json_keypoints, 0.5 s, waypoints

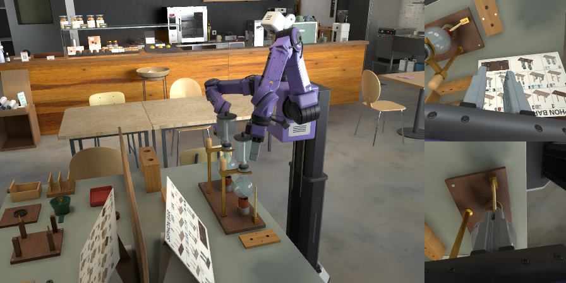R 306 -105 205, 0 14 -99, -100 0 0, 3. L 363 419 388, 13 -7 -99, 48 88 0, 28. Base. Camera 840 1566 917, -25 -90 -36, -96 28 -2
{"right": {"points": [306.2, -122.2, 323.6, 317.5, -104.9, 204.8, 294.5, -104.9, 204.9]}, "left": {"points": [347.0, 426.9, 506.3, 374.5, 440.0, 387.8, 351.4, 397.7, 387.5]}, "base": [0.0, 0.0, 0.000]}

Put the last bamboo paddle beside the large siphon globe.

{"right": {"points": [307.0, -123.0, 311.1, 316.6, -104.7, 192.5, 295.7, -104.9, 192.6]}, "left": {"points": [346.9, 427.1, 506.2, 374.4, 440.1, 387.7, 351.3, 397.8, 387.5]}}
